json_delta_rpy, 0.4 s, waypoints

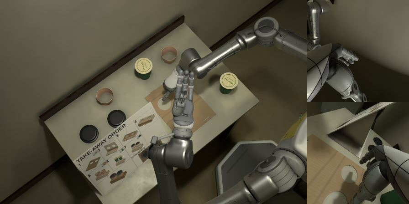R 653 128 90, 0 0 -100, 15 99 0, 74, tips 9 -10 133, 16 112 134, 7 47 81, -11 43 72. L 496 284 724, 36 -52 77, -46 62 63, 104, tips 9 10 133, 25 -112 135, 6 -113 135, -11 -113 131. Base. Camera 238 661 1785, 25 -24 -94, -73 -68 -2

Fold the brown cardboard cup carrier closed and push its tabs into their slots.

{"right": {"position": {"x": 0.0, "y": 0.1, "z": -0.2}, "thumb": {"thumb_x": 0.0, "thumb_y": 0.2, "thumb_z": 0.1}, "middle": {"middle_x": 0.0, "middle_y": 0.0, "middle_z": -0.1}, "ring": {"ring_x": 0.0, "ring_y": 0.0, "ring_z": -0.1}}, "left": {"position": {"x": 89.8, "y": 63.0, "z": -4.5}, "rotation": {"roll": -70.7, "pitch": 16.7, "yaw": -40.9}, "thumb": {"thumb_x": 0.0, "thumb_y": -0.1, "thumb_z": 0.0}, "index": {"index_x": 0.0, "index_y": -0.1, "index_z": 0.0}, "middle": {"middle_x": 0.0, "middle_y": 0.1, "middle_z": 0.0}}, "base": {"forward": 0.0, "left": -0.2, "turn_left": 0.0}}
